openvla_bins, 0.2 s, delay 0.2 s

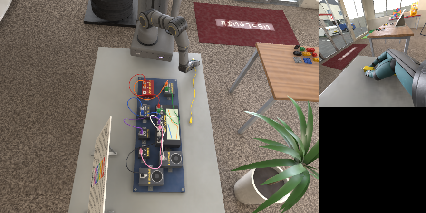R 253 -341 1616, -9 -39 92, 99 4 11, 2, tips 13 28 104, 13 50 105, 5 37 58. Base. Camera 1184, 11 -51 -85

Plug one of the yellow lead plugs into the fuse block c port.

128 128 128 128 128 128 0 128 128 128 128 128 128 128 128 127 128 128 128
